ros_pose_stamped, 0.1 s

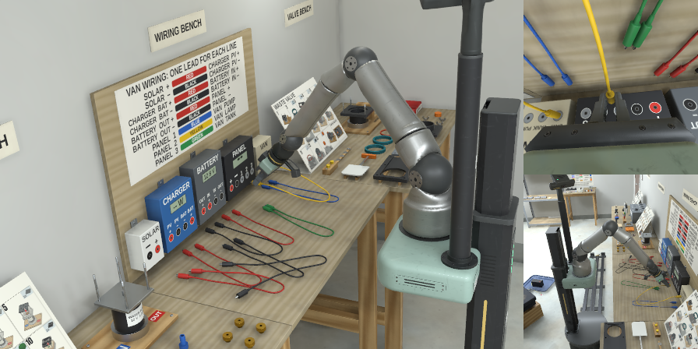R 669 -187 81, 64 -5 -77, 8 100 -1, 14. Base. Camera -273 1567 951, 43 -81 -39, -90 -44 -8
pose: {position: {x: 0.6688, y: -0.1873, z: 0.0808}, orientation: {x: 0.036, y: 0.939, z: -0.016, w: 0.341}}
gripper: {position: 0.0136}
base: {forward: 0.0000, left: 0.0000, turn_left: 0.000}

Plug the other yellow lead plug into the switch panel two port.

pose: {position: {x: 0.6807, y: -0.2125, z: 0.0928}, orientation: {x: 0.008, y: 0.939, z: -0.002, w: 0.343}}
gripper: {position: 0.0000}
